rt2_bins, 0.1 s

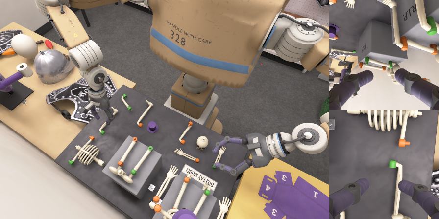R 425 -223 117, 24 2 -97, 3 -100 -1, 36, tips 0 -27 146, 0 26 146. L 378 240 252, 40 -66 -64, 85 52 0, 27, tips 0 22 146, 0 -22 147. Base. Camera 610 195 832, -43 -27 -86, -52 85 0

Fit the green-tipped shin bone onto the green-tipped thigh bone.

0 120 121 118 127 129 125 183 128 128 128 128 128 128 128 128 128 128 128 128 200 128 128 128 128 128 128 128 128 128
